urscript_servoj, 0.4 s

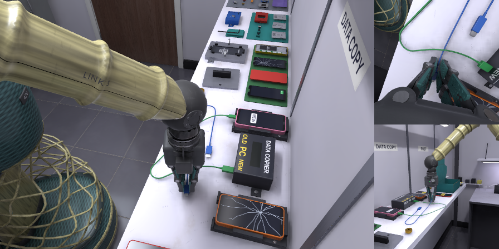R joints 154 30 6 113 -41 -48 121, 662 -359 34, 0 0 -100, 99 -17 0, 11. Torso joints 526. Camera 635 -696 563, 7 70 -72, 99 -13 -3
servoj([2.6834, 0.5169, 0.1010, 1.9714, -0.7135, -0.8357, 2.1191])
rq_move(230)
set_torso([0.526])

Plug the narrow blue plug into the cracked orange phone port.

servoj([2.6802, 0.6299, 0.1674, 1.9586, -0.8355, -0.9250, 1.7302])
rq_move(255)
